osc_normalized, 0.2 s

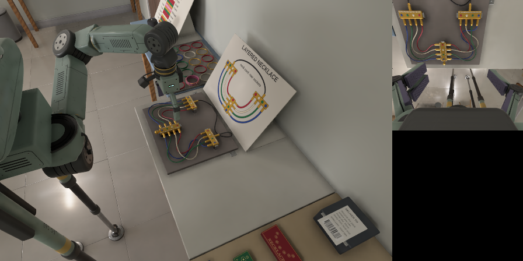R 558 88 1023, 0 0 -100, 4 -100 0, 120. Base. Camera 441 -496 1593, 21 61 -77, 94 -35 -2

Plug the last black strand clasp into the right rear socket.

done
